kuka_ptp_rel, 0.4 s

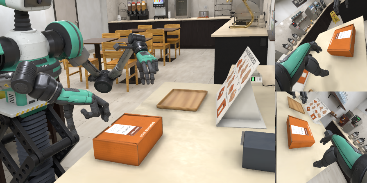R joints 68 64 -57 97 110 -56 -38, 533 -205 181, 12 23 -97, 49 83 25, 79, tips 14 -1 125, 24 94 126, 7 94 126, -10 41 66, -21 39 59. L joints 15 34 15 126 66 -88 -19, 448 250 183, 21 -16 -96, -74 62 -27, 80, tips 15 1 124, 24 -94 126, 7 -95 125, -10 -40 66, -22 -39 60. Torso joints 287. Base. Camera 1074 -770 495, -53 80 -28, 84 54 -5

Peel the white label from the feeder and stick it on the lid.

END
